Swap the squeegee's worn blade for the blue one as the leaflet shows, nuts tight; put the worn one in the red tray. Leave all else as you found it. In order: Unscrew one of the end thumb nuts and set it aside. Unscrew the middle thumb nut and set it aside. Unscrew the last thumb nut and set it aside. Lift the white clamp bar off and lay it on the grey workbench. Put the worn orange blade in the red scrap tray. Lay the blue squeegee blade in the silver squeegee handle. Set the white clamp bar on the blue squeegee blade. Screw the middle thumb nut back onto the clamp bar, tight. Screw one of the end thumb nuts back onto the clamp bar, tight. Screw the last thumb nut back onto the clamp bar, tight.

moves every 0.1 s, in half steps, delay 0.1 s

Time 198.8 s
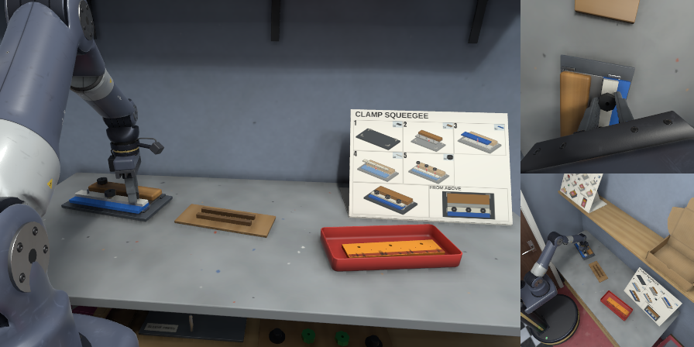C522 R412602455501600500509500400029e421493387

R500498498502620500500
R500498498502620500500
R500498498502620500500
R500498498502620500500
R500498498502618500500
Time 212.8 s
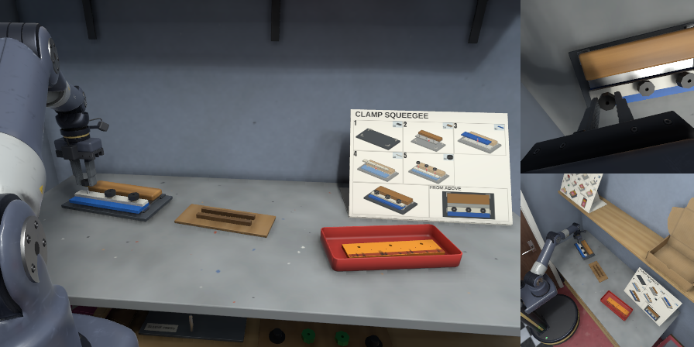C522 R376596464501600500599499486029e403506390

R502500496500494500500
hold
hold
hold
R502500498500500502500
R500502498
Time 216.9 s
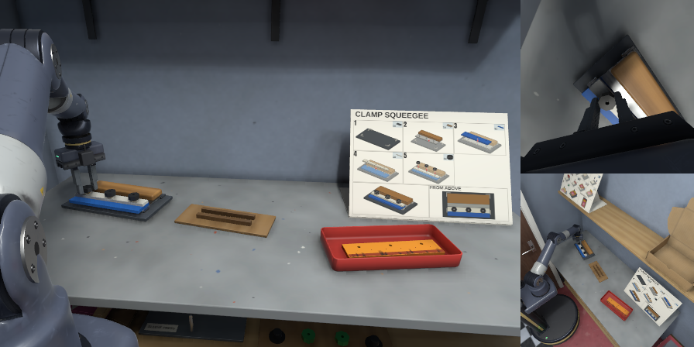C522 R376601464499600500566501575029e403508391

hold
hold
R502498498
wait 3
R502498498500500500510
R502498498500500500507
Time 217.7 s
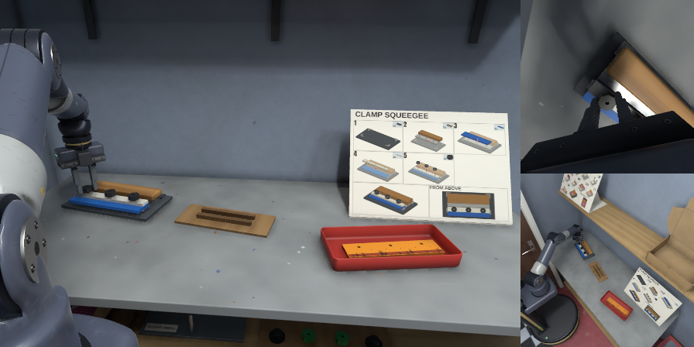C522 R376601464499600499574501567029e403508391

hold
hold
R500498498502496500500
R500498498500460500500
R502500496500414500500
R502502498500388500500
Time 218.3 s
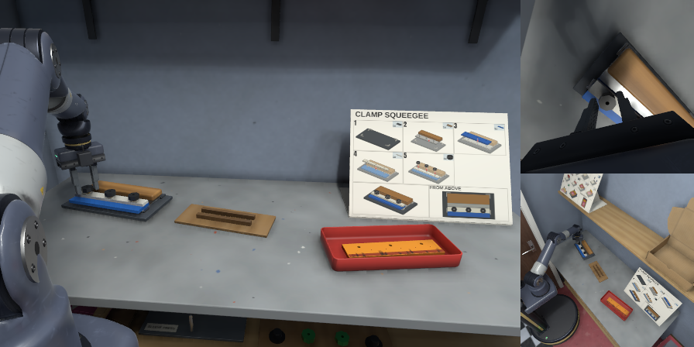C522 R375601464500600500566501575036e403508391

R502500498500380500500
R502498498500380500500
R502498498500380500500
R502498498500382500500
R502498498500382500500
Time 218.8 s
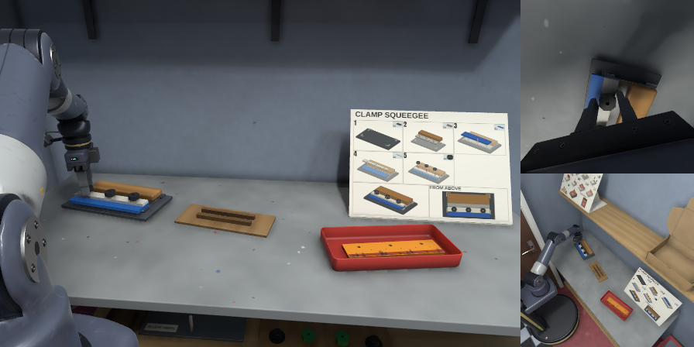C522 R376601464500600500463500593036e402508391

R502498498498380500500
R500498498498378500500
R500498498500380500500
R502498498500382500500
R502498498500382500500
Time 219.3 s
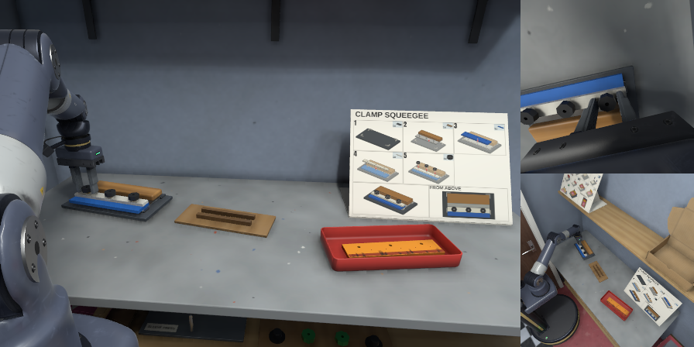C522 R375601464501600500400501508036e402508391

R502498498500380500500
R502496498500382500500
R502496498498378500500
R502498498498380500500
R502500500500380500500
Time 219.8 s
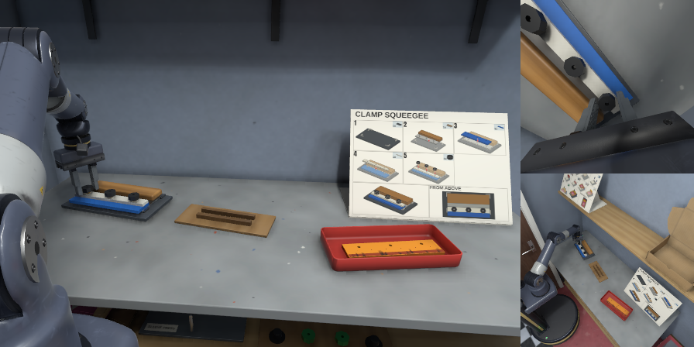C522 R376601464500600500448500414036e402508391

R502498498500382502500
R500498498500382500500
R500498498500380500500
R500498498500380500500
R502498498500382500500
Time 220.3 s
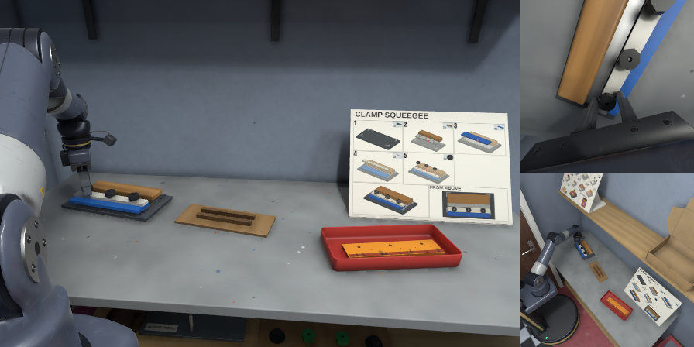C522 R375601464500600500555500416036e402508391

R502498498500382500500
R502498498500408500500
R502498498500444502489
R502498498500472502500
R502496498500490500500
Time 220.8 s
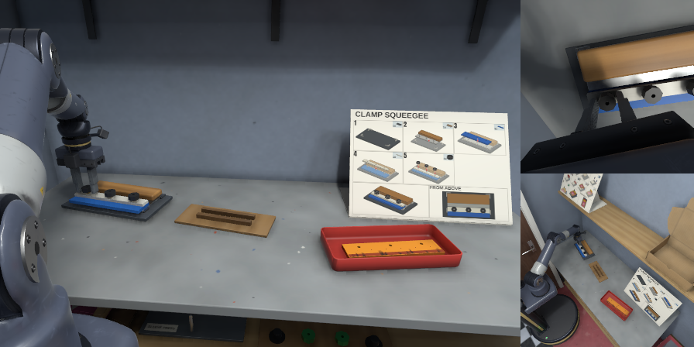C522 R376601464500600500600500490030e403508391

hold
R502496498500504500495
R502498498500542500500
R502498498500588500500
R502498498500612500500
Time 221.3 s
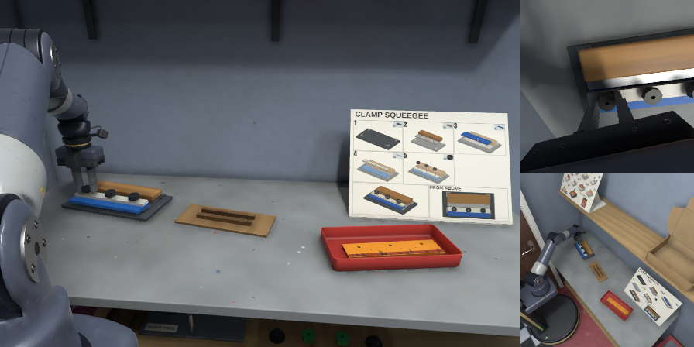C522 R376601464500600500598500483029e403508391

R502498498500618500500
R502498498500620500500
R502498498500622498500
R502498498500618498500
R502498498502620500500
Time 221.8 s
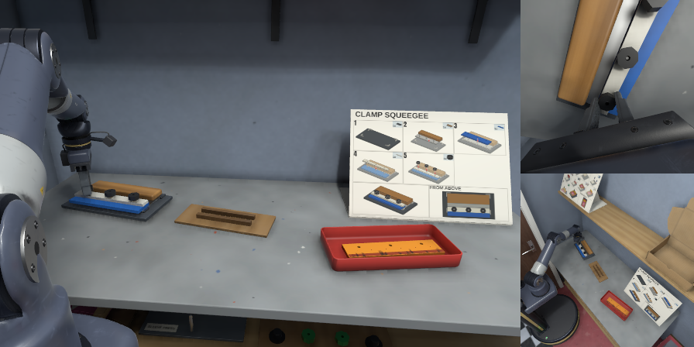C522 R375601464500600500530500405029e402508391

R502498498502620500500
R502498498500618500500
R502498498500620500500
R502498498500620500500
R502498498500618500500
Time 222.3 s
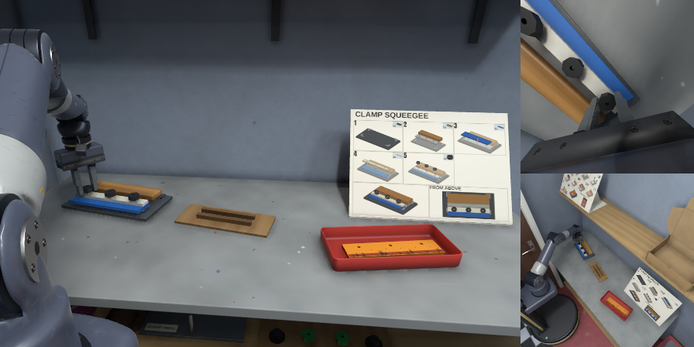C522 R375601464500600500427500431029e402508391

R502498496502618500500
R502498496502620498500
R502498496500620498500
R502498496500622500500
R502498496500618500500
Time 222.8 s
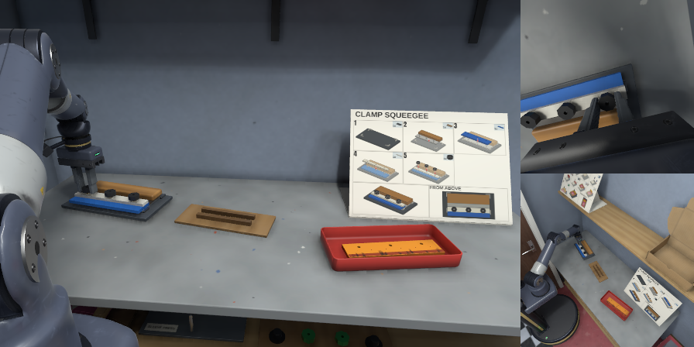C522 R376601464500600500406500535029e402508391

R500498498500618500500
R500498498500618500500
R500498498500622500500
R500498498500618500500
R500498498502620500500
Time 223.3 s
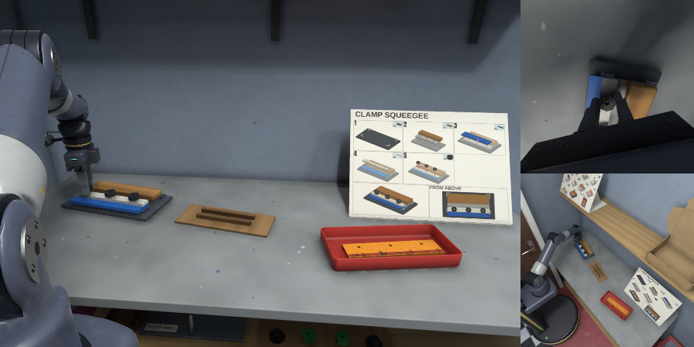C522 R376601464500600499490501599029e402509392

R500498498502620500500
R500498498500594500500
R500498498500558500500
R500498498500528500500
R500498498500510500500
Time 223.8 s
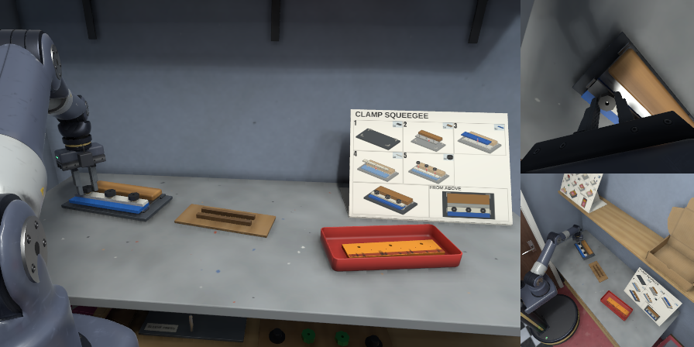C522 R376602464500600499571501570029e403508392

hold
hold
R500498498500500500510
R500498498500500500507
R502498498
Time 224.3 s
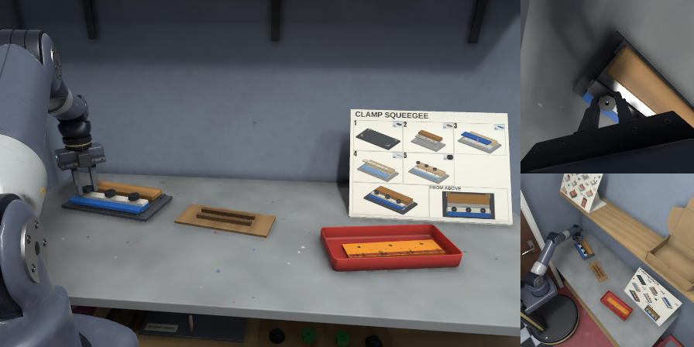C522 R376601464500600499575501566032e402508392

hold
R502498498500480500500
R502496498500434500500
R502498498500398500500
R502498498500384502500
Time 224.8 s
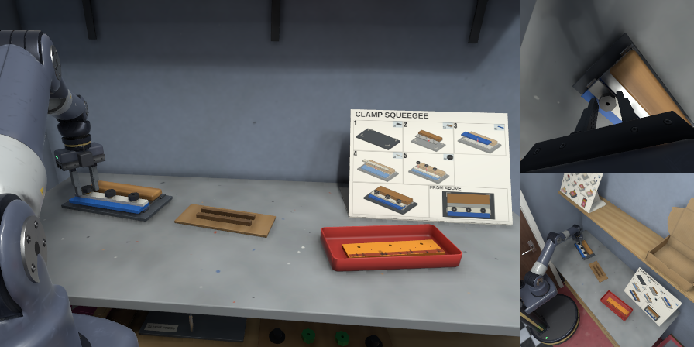C522 R375601464500600499558501581036e402509392

R502498498500378502500
R502498498500380500500
R502498498500380500500
R502498498500382500500
R502498498500380500500
